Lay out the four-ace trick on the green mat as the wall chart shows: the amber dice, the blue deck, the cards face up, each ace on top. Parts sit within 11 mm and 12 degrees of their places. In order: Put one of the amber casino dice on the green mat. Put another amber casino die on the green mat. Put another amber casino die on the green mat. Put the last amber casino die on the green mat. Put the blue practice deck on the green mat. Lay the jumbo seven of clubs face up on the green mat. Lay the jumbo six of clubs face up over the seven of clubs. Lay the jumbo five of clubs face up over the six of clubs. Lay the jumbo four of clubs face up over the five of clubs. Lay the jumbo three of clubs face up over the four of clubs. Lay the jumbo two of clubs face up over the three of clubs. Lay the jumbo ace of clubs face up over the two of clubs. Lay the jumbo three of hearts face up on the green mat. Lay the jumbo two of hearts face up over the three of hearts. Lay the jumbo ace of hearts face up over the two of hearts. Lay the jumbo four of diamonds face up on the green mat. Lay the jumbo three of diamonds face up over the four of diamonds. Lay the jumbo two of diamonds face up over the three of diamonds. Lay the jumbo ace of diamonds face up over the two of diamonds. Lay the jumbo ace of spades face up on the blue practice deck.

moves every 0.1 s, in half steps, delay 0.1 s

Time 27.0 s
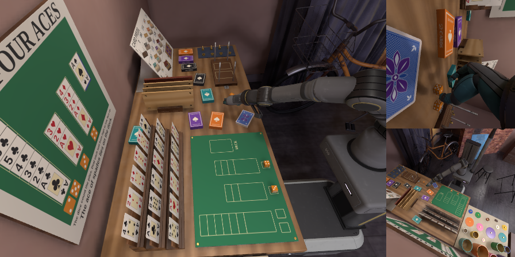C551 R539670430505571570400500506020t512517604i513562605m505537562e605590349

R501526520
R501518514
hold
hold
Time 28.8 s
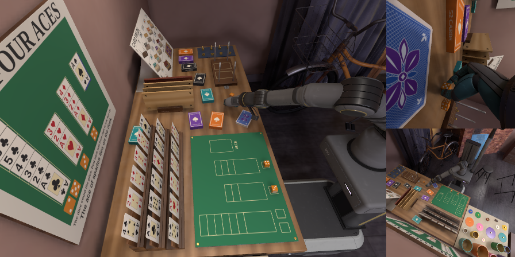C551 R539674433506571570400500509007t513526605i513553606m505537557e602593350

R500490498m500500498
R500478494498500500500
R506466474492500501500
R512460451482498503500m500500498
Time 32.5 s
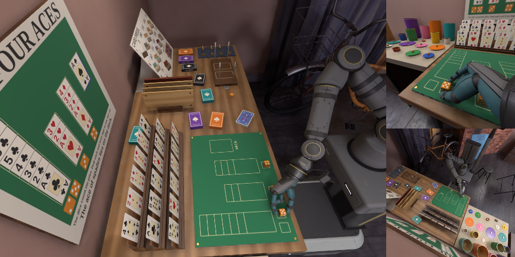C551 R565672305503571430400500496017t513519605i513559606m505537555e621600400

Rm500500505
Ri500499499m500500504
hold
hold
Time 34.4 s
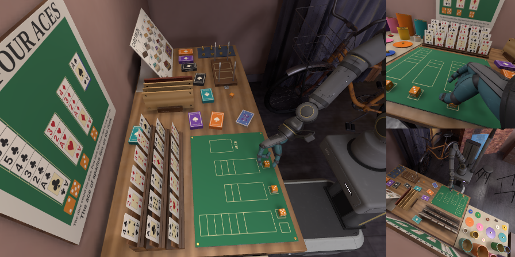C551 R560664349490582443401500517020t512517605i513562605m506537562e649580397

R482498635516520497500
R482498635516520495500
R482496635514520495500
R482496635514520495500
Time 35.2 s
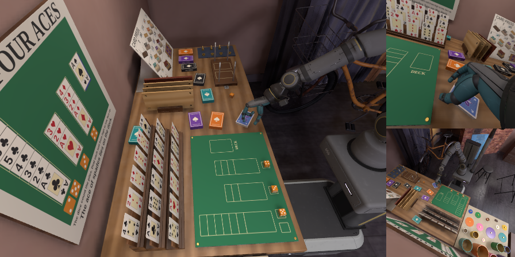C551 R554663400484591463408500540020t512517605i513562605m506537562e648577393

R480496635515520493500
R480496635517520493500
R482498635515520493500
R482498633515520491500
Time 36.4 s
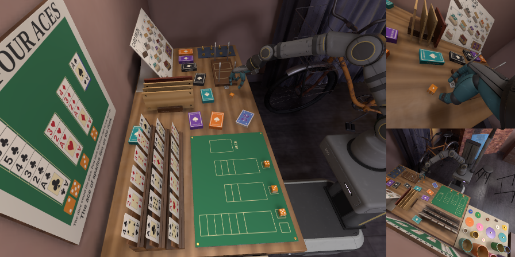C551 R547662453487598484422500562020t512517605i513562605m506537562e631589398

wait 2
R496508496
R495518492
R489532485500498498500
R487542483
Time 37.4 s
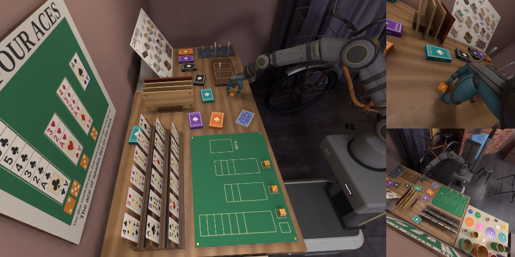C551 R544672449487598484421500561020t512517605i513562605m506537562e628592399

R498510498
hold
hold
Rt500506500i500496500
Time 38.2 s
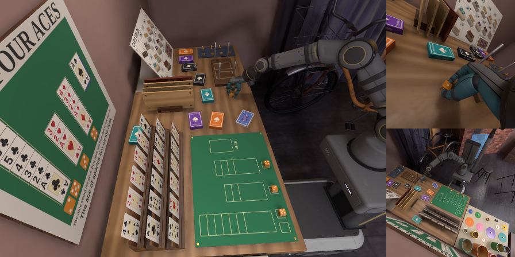C551 R544673449487598484421500561007t512526605i513554606m506537562e627593400

Rt501504498i501496498m500500499
Rt501510497i501494498m500500497
Rt501509497i501494498
Rt501509498i501493498m500500497
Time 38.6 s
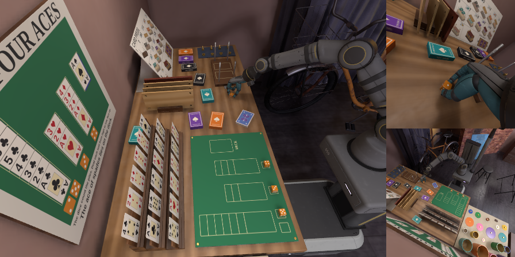C551 R544673449487598484421500561006t513527604i513554605m506537560e627593400

Rt501508498i501492498m500500497
hold
Rm500500497
hold
hold
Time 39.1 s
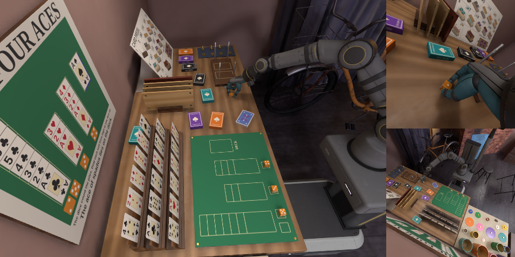C551 R544673449487598484421500561006t513527604i513554605m506537556e627593400

R500490498m500500498
R501478492502498498500
R502466472506496494500
R506462444513492491500m500501498
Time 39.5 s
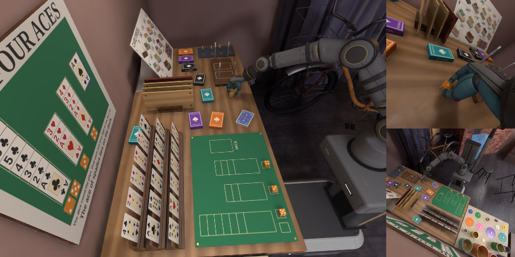C551 R544670447488598485420500560006t513527604i513554605m506537554e628590398

R509466408521488486500
R513476381530484480500
R514484363534482476500
R517486357536482477500
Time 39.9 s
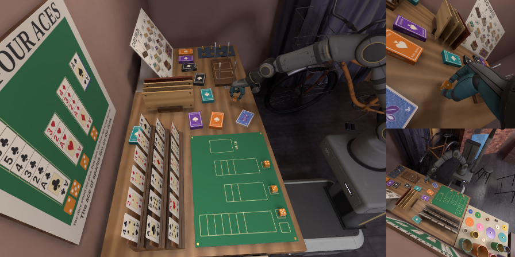C551 R546666428500600501415499553007t513527604i513554605m506538553e626577380

R519488355536482477500e493458353
R519490355538482479500e504470364
R517494357538482481500e513482377
R516496359539482483500
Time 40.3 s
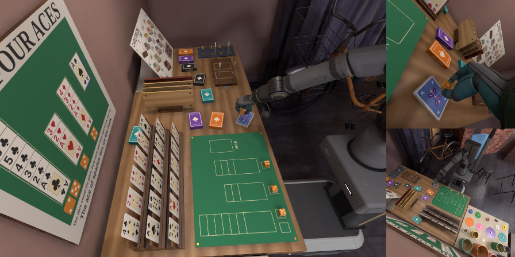C551 R550664402511596524410500543007t513527604i513554605m506538553e626571355

R516500359539482483500
R519500357541482483500
R519502357541482485500
R519502357541482487500
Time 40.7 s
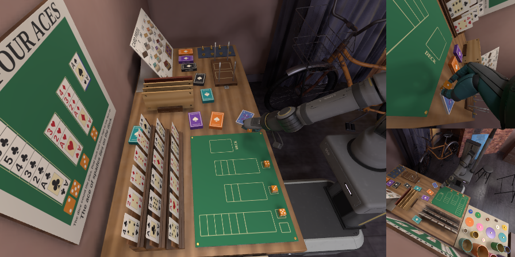C551 R554664377516586549405500532007t513527604i513554605m506538553e630571337

R519504357541480489500
R521504355541480489500
R521504355543482489500
R521504357543482491500
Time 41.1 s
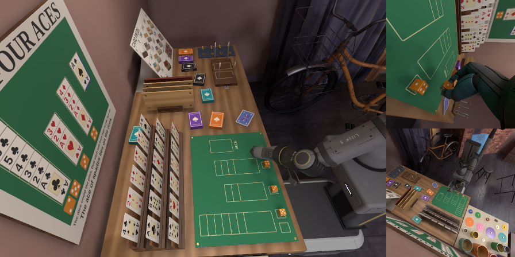C551 R557664351514569571402500520007t513527604i513554605m506538553e632575325

R521506357543482493500
R522506359543482493500
R522506359542482495500
R522506361540482497500t500507498
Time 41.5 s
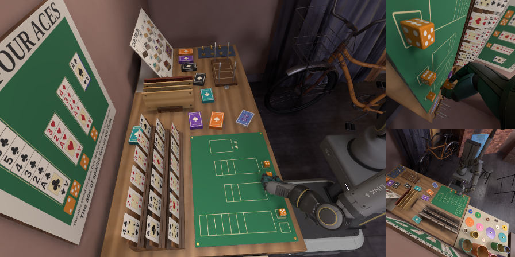C551 R561664325507546589400500508007t513527604i513554605m506538553e633585310

R522508361538482499500
R522512365536484499500
R519520383528488500500
R515528405518492499500
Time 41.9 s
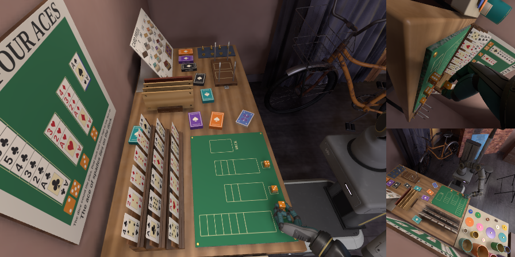C551 R564665300498525597400500498007t512527604i513554605m506538553e635601298

R508532440
R504534468
R501528490500498500500
R498520498t500506498i501493498
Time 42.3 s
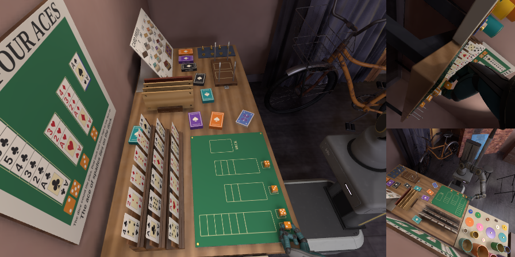C551 R566671292496521598400500496007t512527604i513554605m506538553e634610295

Rt500502499i500497499
Rt500499500i500501500
Rt500499500i500502500
R500500502t500499500i500502500
Rt500498500i500502500
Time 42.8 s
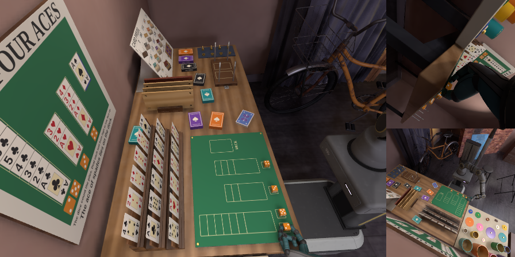C551 R566673292496521598400500496010t512525604i513556605m506538553e634611295

Rt500495500i500504500m500500501
Rt501495500m500499504
Rt501496500m500498506
Rm500499506
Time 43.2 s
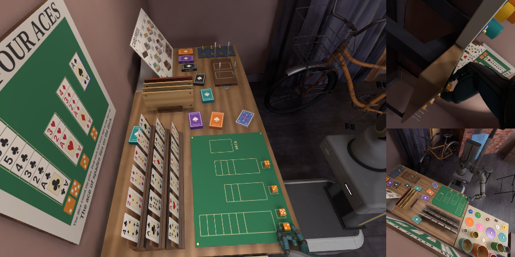C551 R566673292496521598400500496015t512520604i513560605m506537556e634611295

Rm499500505
Rt500499500m499500504
Rm500500502
Rm500500502
hold
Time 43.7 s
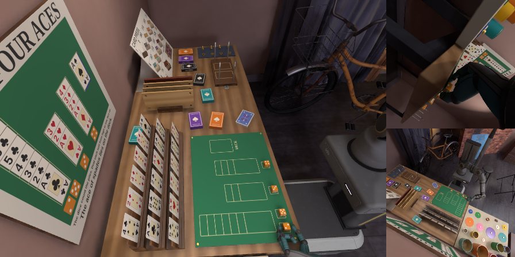C551 R566673292496521598400500496017t513519604i513560605m505536562e634611295

hold
hold
hold
R500498504
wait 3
R498490500
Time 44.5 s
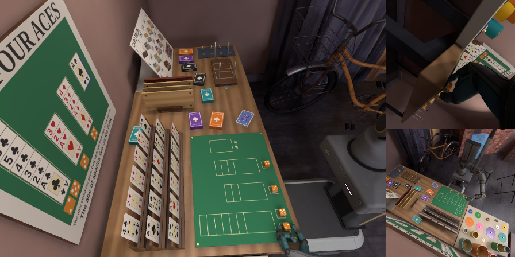C551 R566672292496521598400500496017t513519604i513560605m505536562e634611295

R500480500
R497466514494502500500
R495462536486506501500t500497500i500503500
R489464571476512500500t500491500i500508500
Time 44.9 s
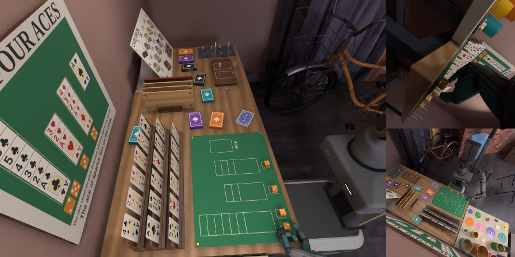C551 R565668294497525597400500497017t513519604i513561605m505536562e635605296

R487472601468516500500t500486500i500513500
R485480623462518501500t500482500i500517500
R484484633460518501500t500486500i500513500
R486488637458520503500i500508500
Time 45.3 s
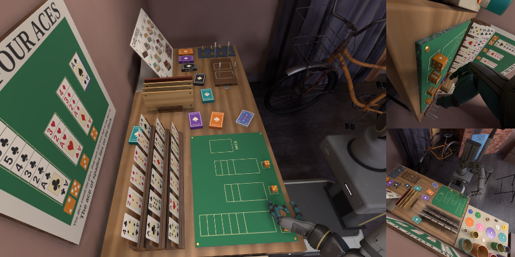C551 R563664314506545589400500507043t512502605i513578606m505536562e634589307

R484490639458520505500
R486494637460520505500
R486494637459518507500
R486496637459518509500
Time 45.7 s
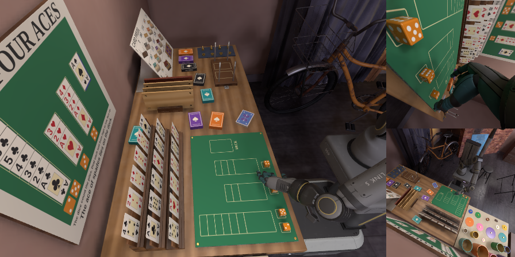C551 R561664339514567573402500520048t513498604i513581606m505536562e634576321

R486496639459518509500
R486496639459520511500
R486496639461520511500
R486496639461520513500
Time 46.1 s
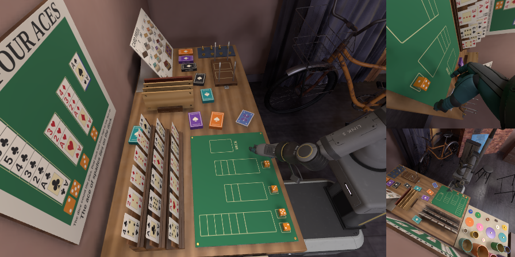C551 R558664363517584551405500532048t513498604i513581606m505536562e634570335

R488498639461518515500
R488500639461518515500
R488502637463518517500
R486502633467518518500
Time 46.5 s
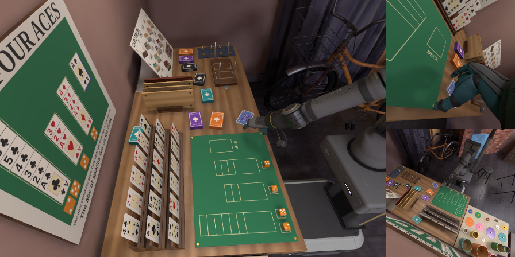C551 R556664388514595527410501543048t513498604i513581606m505536562e632569347

R489504624469516518500
R493502600475514514500
R495502574483510511500
R497500542491506507500
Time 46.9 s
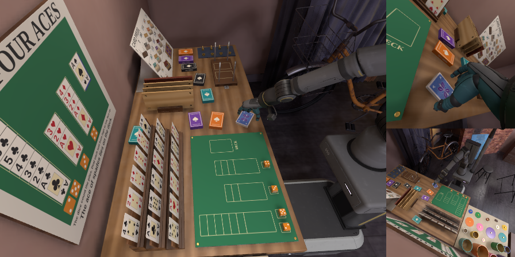C551 R554665406506599510414500550048t513498604i513581606m505536562e629570361

R499500520496502504500
hold
hold
hold
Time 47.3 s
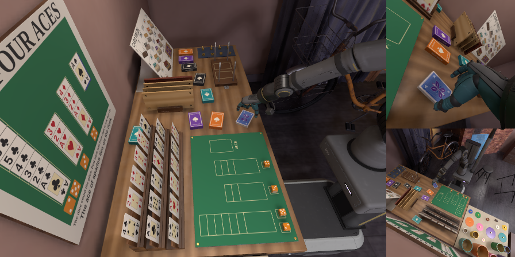C551 R554665409505600508414500551048t513498604i513581606m505536562e630570364

hold
R500500500
hold
R500502498
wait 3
R498510502
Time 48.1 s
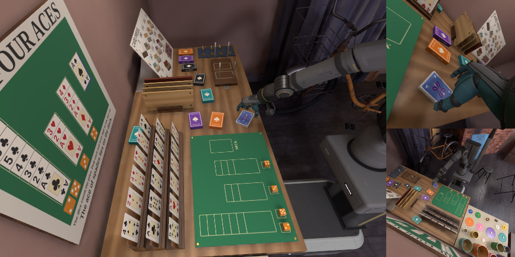C551 R554665408505600508414500551048t513498604i513581606m505536562e630570364

R498522502
R498536504
R498542504
R498534504
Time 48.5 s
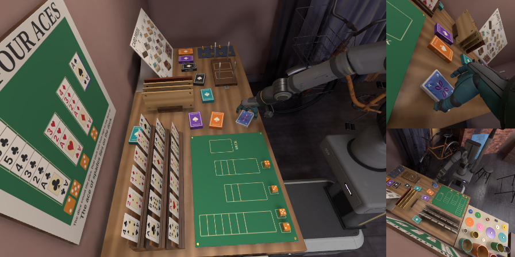C551 R554671409505600508414500551048t513498604i513581606m505536562e626572364

R498524502
hold
R500504500
hold
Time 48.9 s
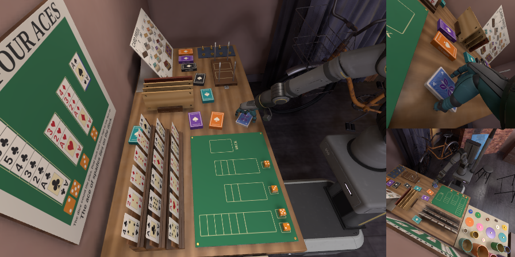C551 R554674409505600508414500551048t513498604i513581606m505536562e623573364

Rt500503500i500498500
Rt500509500i500493500
Rt500512500i500489500
Rt500510500i500490500
Rt500502500i500498500
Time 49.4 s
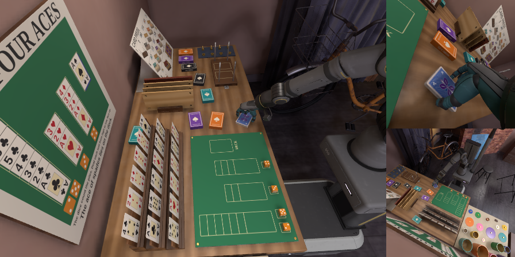C551 R554674409505600508414500551036t513506604i512573606m505536562e624573364

Rt501505500i501495500m500500498
Rt501510500i501491500m500500497
hold
Rt500512499i500489499m500500497
Rm500500497
hold
Ri501489500m500500497
